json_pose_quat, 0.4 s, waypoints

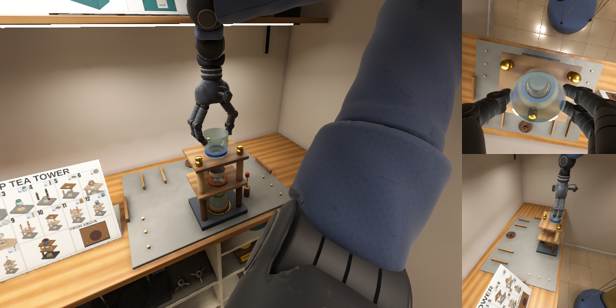R 432 -609 1172, 0 0 -100, 46 89 0, 78, tips 0 -54 177, 15 47 178, -15 46 178. Base. Head -62 32. Camera 94 -87 1484, 40 -75 -53, -88 -47 0
{"arm": {"position": [0.432, -0.609, 1.172], "rotation": [0.002, -0.239, -0.971, 0.000], "gripper": 0.078, "thumb": [0.000, -0.054, 0.177], "index": [0.015, 0.047, 0.178], "middle": [-0.015, 0.046, 0.178]}, "base": [0.000, 0.000, 0.000], "head": [-1.083, 0.557]}

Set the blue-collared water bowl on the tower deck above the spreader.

{"arm": {"position": [0.433, -0.609, 1.162], "gripper": 0.064, "thumb": [0.000, -0.039, 0.176], "index": [0.015, 0.034, 0.177], "middle": [-0.015, 0.034, 0.177]}, "head": [-1.080, 0.558]}
